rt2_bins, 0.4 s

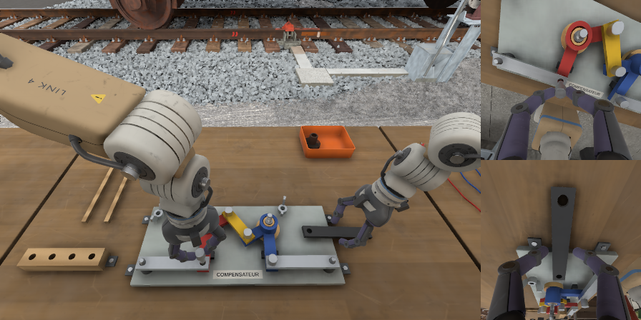R 378 -247 18, -2 33 -95, -100 -5 1, 40, tips 0 -29 146, 0 28 147. L 293 80 87, 0 0 -100, 38 -93 0, 13, tips 0 14 145, 0 -15 146. Base. Head 0 45. Camera 102 -2 541, 71 0 -71, 0 -100 0

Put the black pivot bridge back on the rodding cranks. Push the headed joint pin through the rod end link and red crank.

0 128 128 121 128 128 128 175 128 128 128 128 128 128 128 128 128 128 128 128 255 128 128 128 128 128 128 128 128 128 128 128
